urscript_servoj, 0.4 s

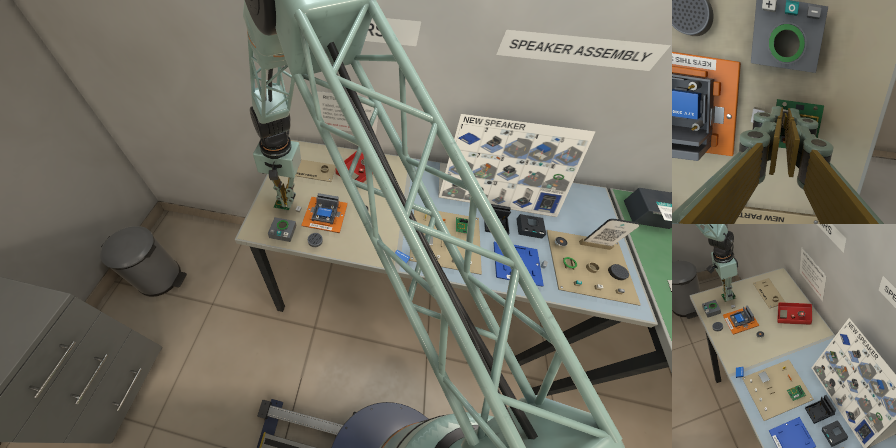R joints -40 62 88 -1 30 40, 700 558 57, 1 0 -100, -1 100 0, 6. Torso joints 282. Base. Camera 51 227 901, 57 13 -81, 23 -97 0
servoj([-0.6956, 1.0764, 1.5365, -0.0092, 0.5223, 0.6907])
rq_move(247)
set_torso([0.282])
set_base([0.000, 0.000, 0.0000])

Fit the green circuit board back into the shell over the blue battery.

servoj([-0.6227, 1.0001, 1.6730, -0.0069, 0.4705, 0.6164])
rq_move(254)
